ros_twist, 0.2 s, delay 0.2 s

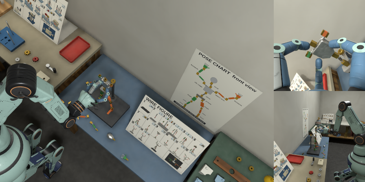R 446 -277 1016, 99 -13 9, 9 2 -100, 50, tips 0 -32 135, 30 15 138, -29 15 138. Base. Camera -22 -675 2192, 41 18 -89, 56 -82 9

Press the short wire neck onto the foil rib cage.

twist: {linear: {x: -0.058, y: 0.028, z: 0.028}, angular: {x: -0.05, y: -0.07, z: 0.17}}
gripper: {position: 0.034}
thumb: {thumb_x: 0.000, thumb_y: 0.060, thumb_z: -0.019}
index: {index_x: -0.043, index_y: -0.020, index_z: -0.019}
middle: {middle_x: 0.044, middle_y: -0.019, middle_z: -0.019}
cmd_vel: {linear: {x: 0.000, y: 0.000}, angular: {z: 0.00}}
